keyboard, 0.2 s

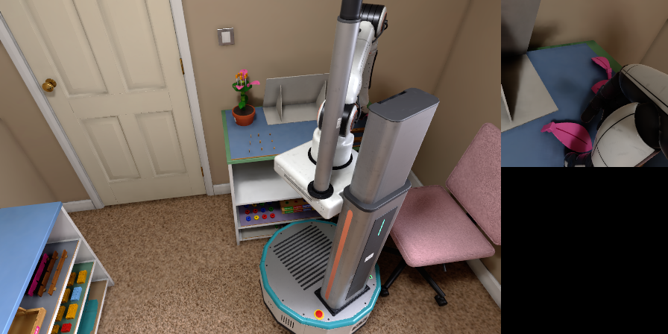R 491 970 1454, -25 94 24, 69 0 73, 34, tips 21 28 177, 22 104 178, 8 62 106, -14 57 94, -30 55 85. Base. Camera 1766, -2 67 74, 100 4 0

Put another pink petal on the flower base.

> f7 x1
